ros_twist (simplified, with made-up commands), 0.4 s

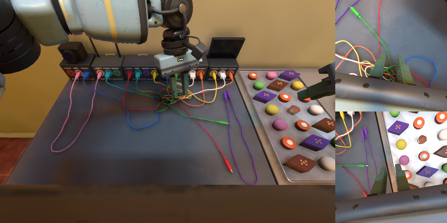R 414 -346 184, 35 1 -94, 0 -100 -1, 19. L 483 -38 117, -31 -14 -94, -40 92 -1, 24. Base. Head 0 55. Camera 193 0 431, 57 0 -82, 0 -100 0

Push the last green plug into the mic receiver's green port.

right_twist: {linear: {x: 0.000, y: 0.000, z: 0.000}, angular: {x: 0.00, y: 0.00, z: 0.00}}
right_gripper: {position: 0.019}
left_twist: {linear: {x: -0.041, y: -0.145, z: -0.015}, angular: {x: -0.01, y: 0.00, z: 1.37}}
left_gripper: {position: 0.024}
cmd_vel: {linear: {x: 0.000, y: 0.000}, angular: {z: 0.000}}
head: {pan: 0.00, tilt: 0.00}
